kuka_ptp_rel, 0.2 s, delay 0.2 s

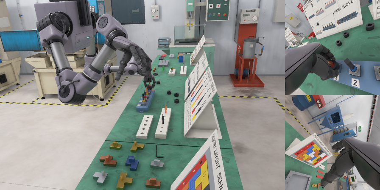R joints 25 32 122 -7 -104 -1, 483 -506 443, 3 -58 -82, 95 -23 19, 96, tips 15 -12 123, 26 105 124, 5 106 125, -16 106 122, -40 102 103. L joints -18 14 110 -12 -64 47, 370 391 68, 0 -1 -100, -80 -59 1, 30, tips 15 -25 124, 23 -71 125, 5 -70 125, -11 -40 65, -27 -38 58. Torso joints 613. Base. Camera 670 -1210 666, -20 90 -38, 98 19 -6

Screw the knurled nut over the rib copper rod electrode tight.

R: PTP_REL {A1 0.09, A2 -0.06, A3 -0.07, A4 -0.05, A5 0.03, A6 -0.06}
L: PTP_REL {A1 -3.24, A2 8.23, A3 1.83, A4 15.91, A5 8.21, A6 -16.75}
L: GRIP(13.3)
L: SET_thumb({thumb_x 1.0, thumb_y -3.2, thumb_z -1.2})
L: SET_middle({middle_x 0.0, middle_y 2.3, middle_z -1.1})
